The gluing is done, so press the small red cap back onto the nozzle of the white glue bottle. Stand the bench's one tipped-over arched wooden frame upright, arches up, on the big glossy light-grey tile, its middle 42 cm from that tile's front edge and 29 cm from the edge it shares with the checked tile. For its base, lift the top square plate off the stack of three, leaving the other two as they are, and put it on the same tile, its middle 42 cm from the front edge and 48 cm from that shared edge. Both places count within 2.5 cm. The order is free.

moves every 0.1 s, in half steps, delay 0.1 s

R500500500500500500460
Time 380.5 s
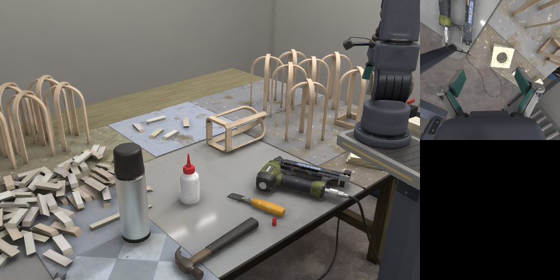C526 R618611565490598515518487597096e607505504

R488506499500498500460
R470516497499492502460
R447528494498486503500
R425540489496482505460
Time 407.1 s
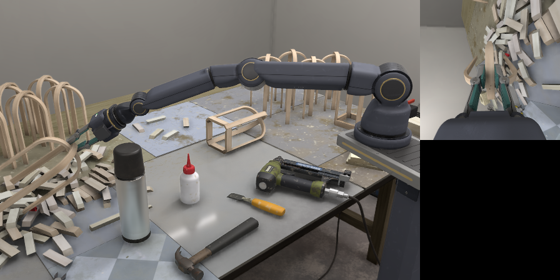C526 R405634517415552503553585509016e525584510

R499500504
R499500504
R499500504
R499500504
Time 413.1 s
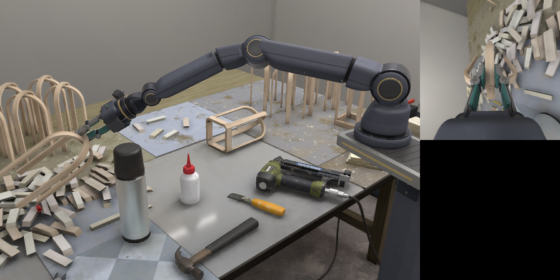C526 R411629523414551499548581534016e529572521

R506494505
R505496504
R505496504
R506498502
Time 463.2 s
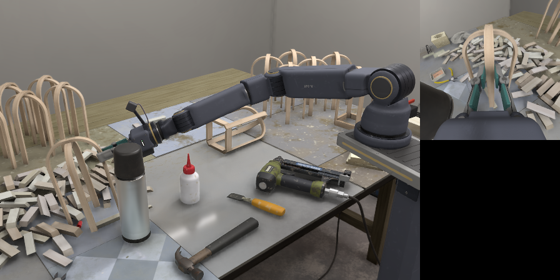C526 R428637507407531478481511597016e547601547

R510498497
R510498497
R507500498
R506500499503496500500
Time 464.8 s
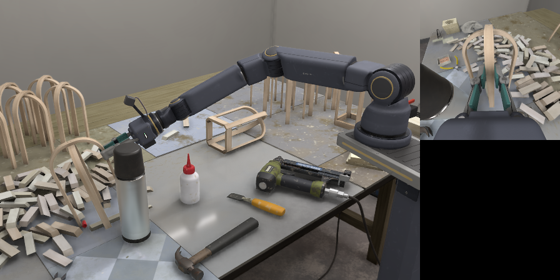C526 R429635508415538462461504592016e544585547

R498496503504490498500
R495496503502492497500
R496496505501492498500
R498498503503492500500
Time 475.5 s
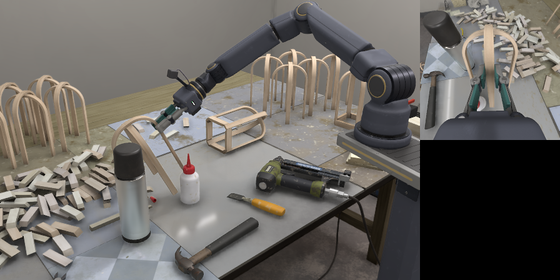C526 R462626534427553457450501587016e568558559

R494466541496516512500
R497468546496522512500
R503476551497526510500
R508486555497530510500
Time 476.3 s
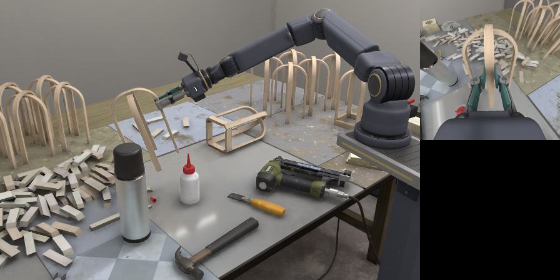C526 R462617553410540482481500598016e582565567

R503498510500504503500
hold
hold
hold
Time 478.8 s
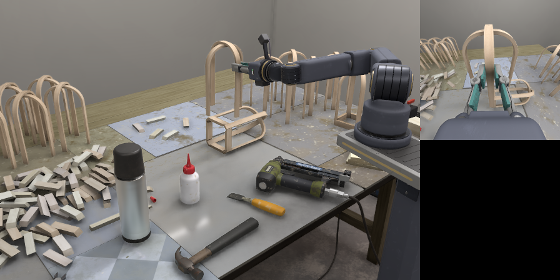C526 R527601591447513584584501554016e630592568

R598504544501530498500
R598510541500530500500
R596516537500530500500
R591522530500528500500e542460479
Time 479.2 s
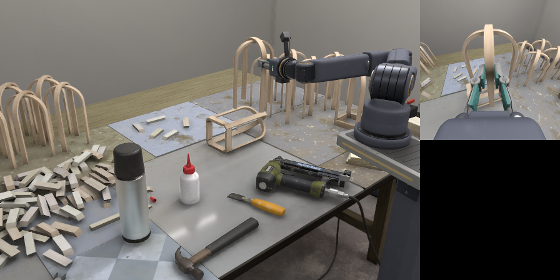C526 R549602601467513593594501533016e643593562

R587530522498524499500e523388490
R585532518500522497500e503370492
R583534517498522499500e493402492
R580538515500522500500e491436493
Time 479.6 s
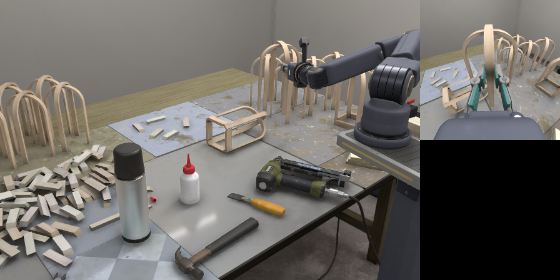C526 R566608605482513598598501518016e646575560

R575542511500522500500e490460497
R569546509498520499500e486474502
R553552506498514499500e477486510
R535556504500510500500e468500518
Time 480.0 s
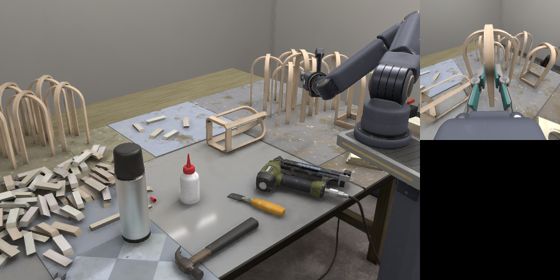C526 R585618608499513599600500501016e643564560

R516556502e461512523
R504554501e464520523
R500552500e475530519
R500552500
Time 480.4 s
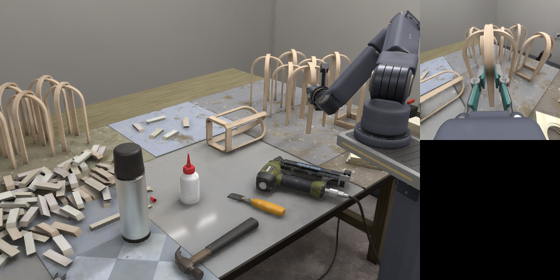C526 R588630609502513599600501498016e635569565

R500544500
R498534499
R498520499
hold
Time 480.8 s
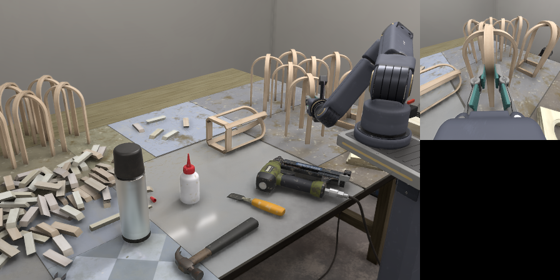C526 R588639609502513599600501498016e634575566

hold
hold
R500508500
R500516500
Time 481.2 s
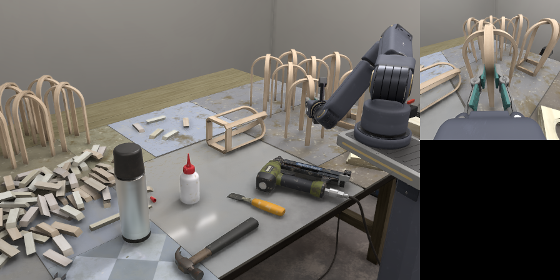C526 R588640609502513599600501498016e634577567

R500518500
R500512500500500500529
R500506500
hold
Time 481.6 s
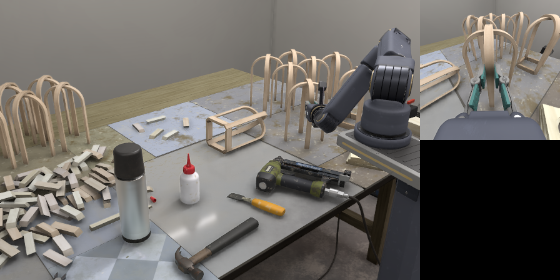C526 R588643609502513599600501498016e634579567

hold
hold
hold
hold
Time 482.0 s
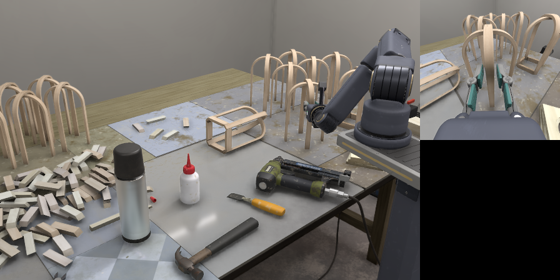C526 R588643609502513599600501498031e634579567

hold
hold
hold
R501500496
R500496480
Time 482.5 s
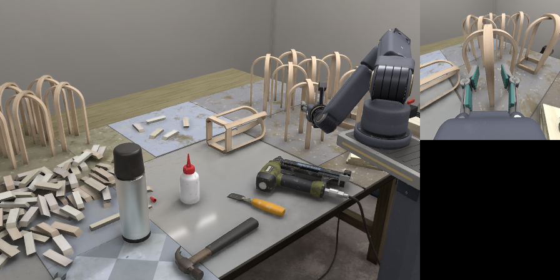C526 R588643608502513599600501498045e634579567

R498490460498500499484
R489488446497498498500
R475486437494494498500
R447488448484488498500e471490511
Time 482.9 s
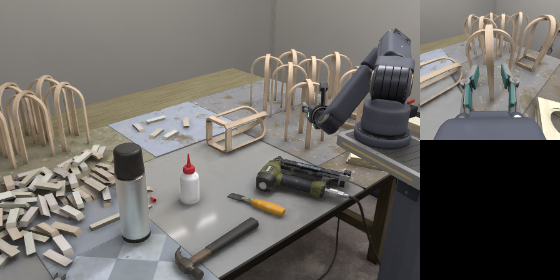C526 R586641599500515599600500500045e633580567

R419492464477482497500e460476512
R405494472474478495500
R405494472472476493500
R405496469471476492500
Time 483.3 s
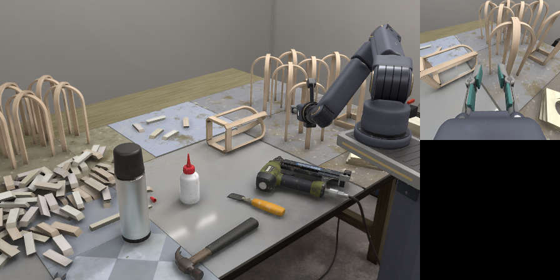C526 R571639591490530595599498511029e626576569

R403496468471478495500
R402496466471478495500
R400498465472478493500
R397502463472480493500
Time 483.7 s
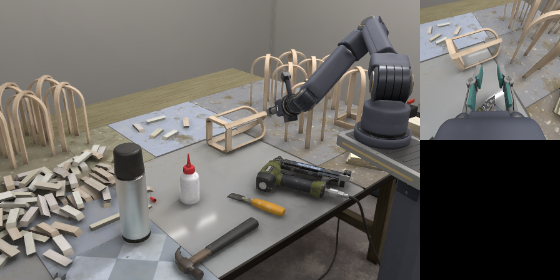C526 R547638583476553581595497530029e614569571

R400504459472484493500
R401504458473486492500
R402506456475486493500
R403510455475488493500
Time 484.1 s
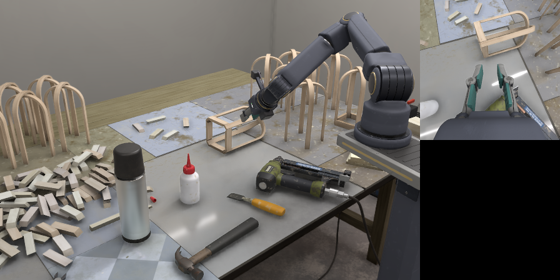C526 R527639575471568567591499541029e602568571

R406512454476492491500
R406514454478494493500e419522487
R406516452479494491500e418528484
R406514452479494491500e419526477
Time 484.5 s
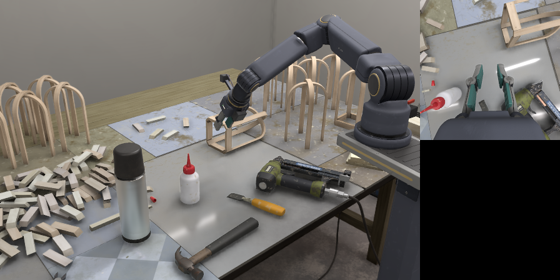C526 R503642563472582550588501547029e579572568

R407514453479494491500e420526473
R407514453481494492500e420528465
R405514453481494492500e421530458
R405516453478494493500
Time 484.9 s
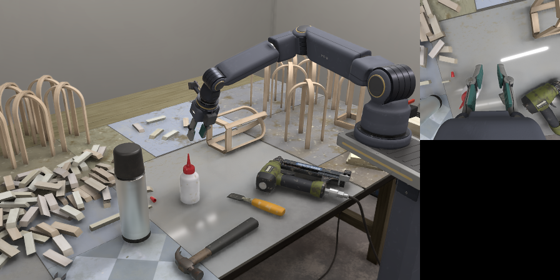C526 R483645552477591535586502551029e560578560

R409520451478494493500
R414532451482494494500
R424548451485494493500
R443566450487496495500
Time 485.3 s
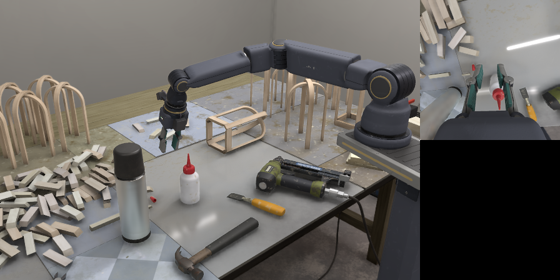C526 R463651541482597519584505554029e543586545

R459578452490498497500
R475580460494498498500
R488574470496498499500
R496554482
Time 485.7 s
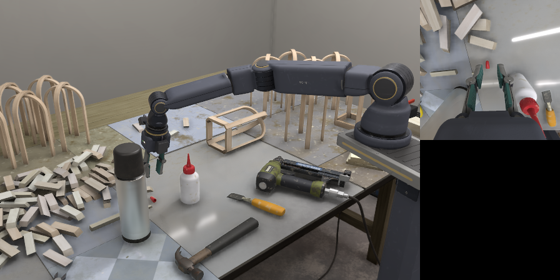C526 R455667530485598511583507555029e535596533

R499536489
R499518494500500500500
hold
hold
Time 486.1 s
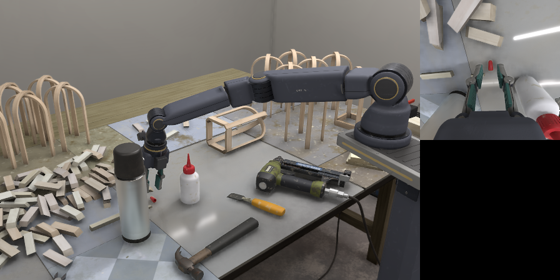C526 R454674528485598510583507555029e534599531

R500512500
R498524499
R500528497
R500526497500498500470
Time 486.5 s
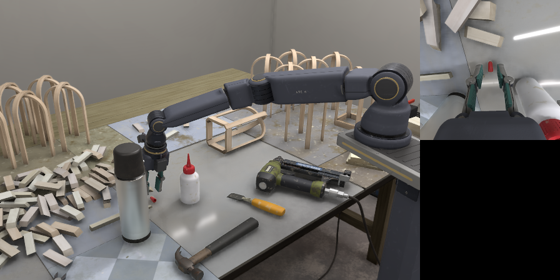C526 R454678528485598510583507555029e534601529

R500522500
R500518500
R500510500
hold
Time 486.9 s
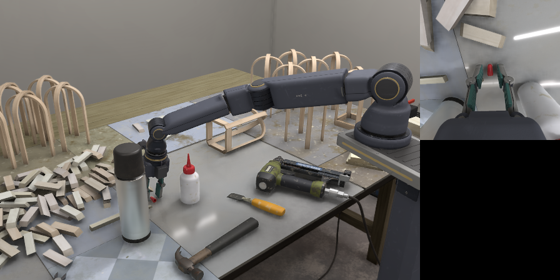C526 R454682528485598510583507556029e534604527

hold
hold
hold
hold
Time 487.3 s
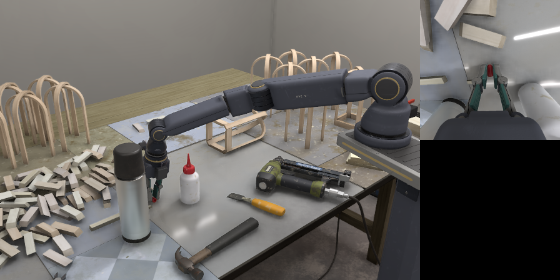C526 R454682528485598510583507556011e534604527

hold
hold
R500478500503498505500
R500452500508498509500e517474544
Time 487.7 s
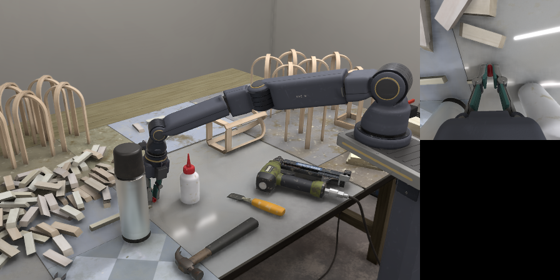C526 R454682528485598510583507556010e534602529

R502432501510496513500
R503418502513494515500
R506412502516494518500
R509414502518494519500
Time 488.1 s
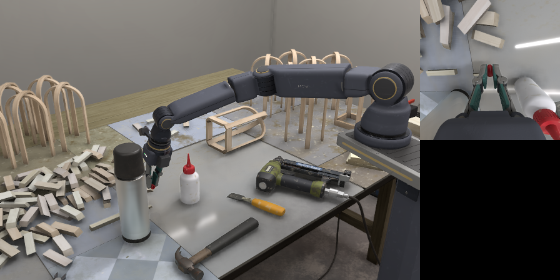C526 R454668528475595517580511559010e538595538

R513422500520492523500
R518432499521492524500e532456537
R523448500523492526500
R526464500523490529500
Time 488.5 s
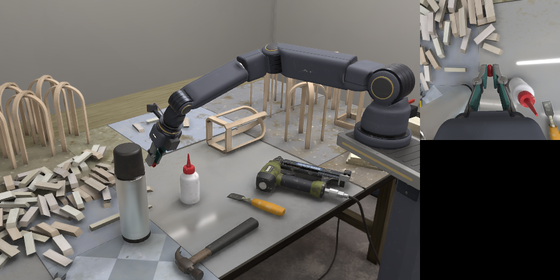C526 R458649528455584531573515566010e546581549

R528476499523490529500
R530480498523490526500
R530480498523492526500
R530480498525492527500
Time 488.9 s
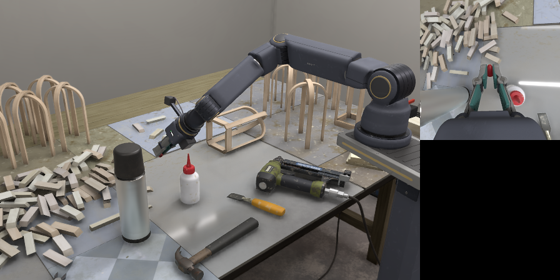C526 R464643528436566540564517575010e552578553

R528480499523490529500
R530480501523490529500
R530482498525492527500
R530482498525492527500
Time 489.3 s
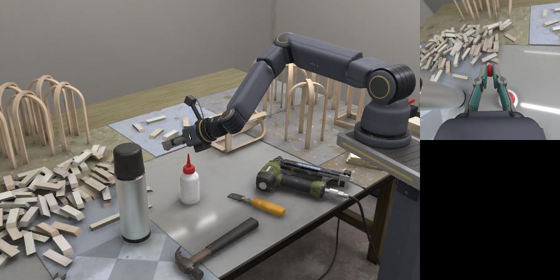C526 R471639528421542545555516582010e555580556

R527486498523492529500
R527492498523492529500
R525502497523490529500
R524508499523490529500
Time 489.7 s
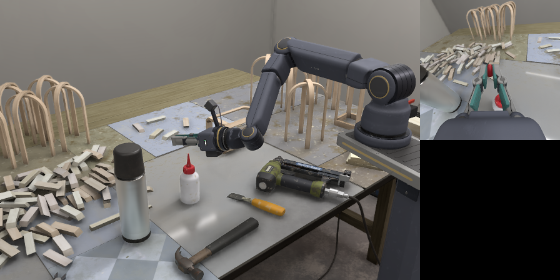C526 R477636527413520545548512587010e555583557

R524512499525492527500
R522514497523492526500
R520514498520492523500
R517514498517492521500e505544497
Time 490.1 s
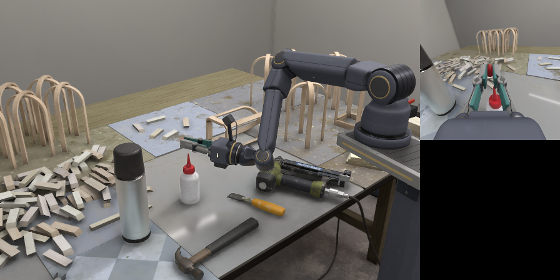C526 R482639527409493540540505592010e554591555

R512510497513494515500e513542503
R508506499510498510500e512530504
hold
hold
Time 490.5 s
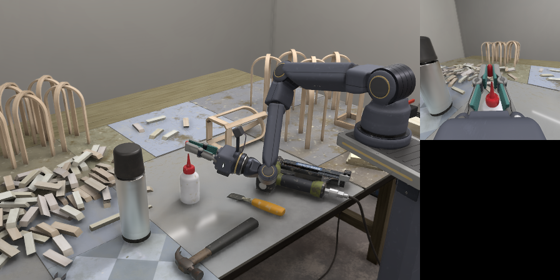C526 R485641526409478534535500594010e556600555

R500500500500500500500
hold
R500502500
R500508503
R502516504
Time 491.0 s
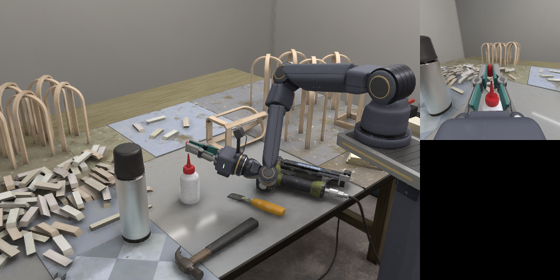C526 R485642527409477534535500594010e556600555

R500518503
R500520500
R501522498
R501522498
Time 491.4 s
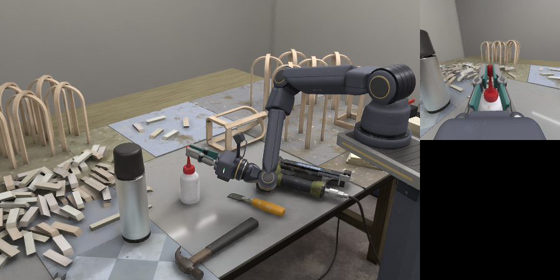C526 R486646527409477534535500594010e556604554

R500520500
R500520500500500497500
R501520498498500496500
R503524500497500495500
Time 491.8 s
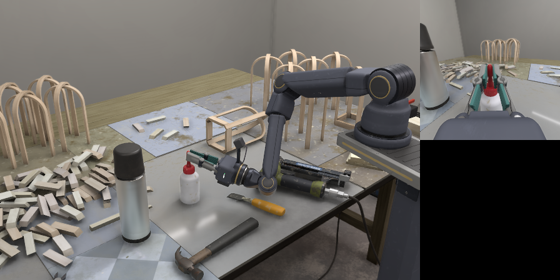C526 R486649527409477534535500594010e556606553

R503528500496500492500
R504534498497500488500
hold
R504536498
hold
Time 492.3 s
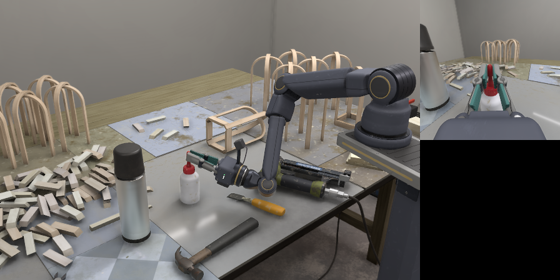C526 R486649527409476535535501593010e556607553

hold
R503526500497498488500
R501516498497498490500
R500508500499500494500
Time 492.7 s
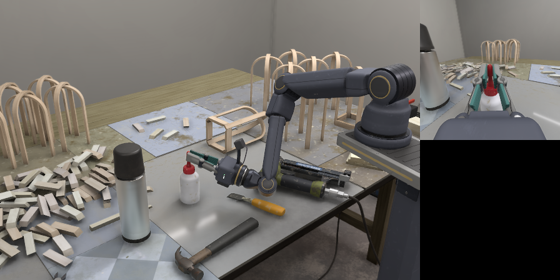C526 R486649527409476534535501594010e556607553

R500502500500500497515
hold
hold
hold
R500500500
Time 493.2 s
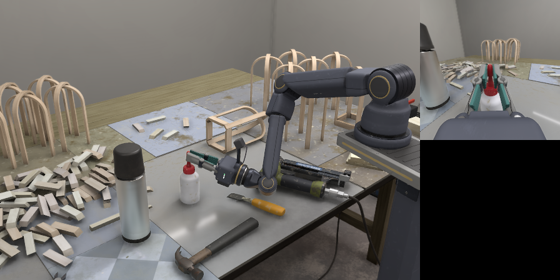C526 R486649527409477534535500594016e557607554

hold
hold
hold
R500496500500500500520
R500478500500500497500
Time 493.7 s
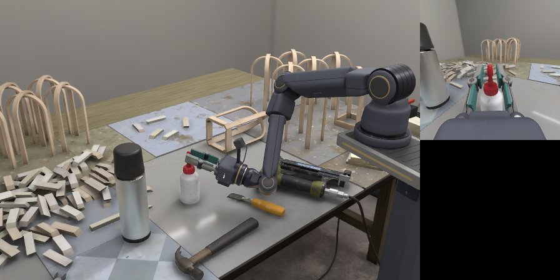C526 R486649527409478534535500594026e557606554

R500460503497502495500e500460513
R508456516485504496500
R518464529476504499500
R523480536470504499500
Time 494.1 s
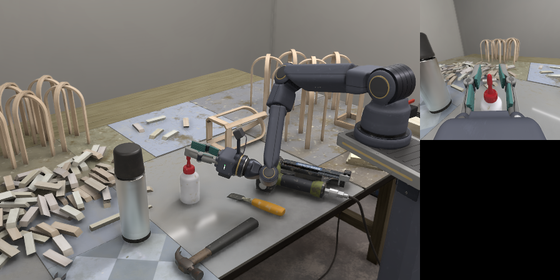C526 R487641529409483537537507593044e560598559

R525494540464506500500
R528502542463508502500
R528504542466508501500
R528504542464508500500e550488524
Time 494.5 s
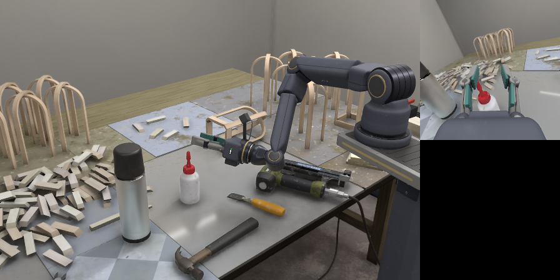C526 R493640538411494545541530586046e572596565

R528502542463506502500e556486523
R526502541463506502500e576502524
R526504541464508500500e585510521
R528504542464508500500e590516515
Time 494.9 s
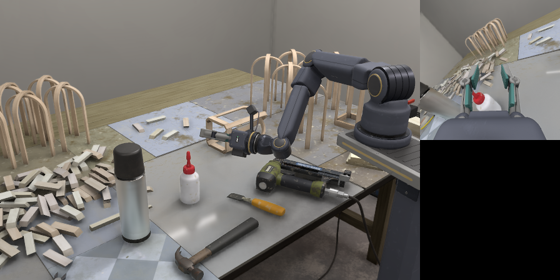C526 R499641547413507549545553572046e587596570

R528502539466506501500e597524510
R526502541466506501500e594520503
R526504541464506500500e588516498
R528502542464508500500e583510494
